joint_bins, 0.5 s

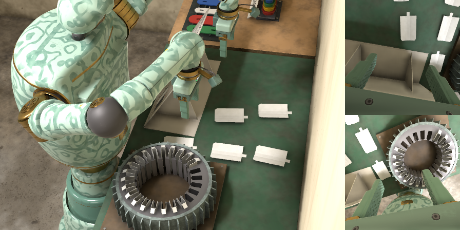R joints 129 18 -98 98 -94 109 -138, 410 -37 368, 0 0 -100, 0 -100 0, 65. L joints 134 66 -114 116 146 -114 88, 402 324 302, -1 0 -100, 5 -100 0, 82. Torso joints 342. Base. Camera 824 -1023 1448, -30 63 -72, 93 37 -6

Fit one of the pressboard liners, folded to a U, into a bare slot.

128 128 128 128 128 128 128 60 67 110 127 83 66 187 109 190 128 128 128 128
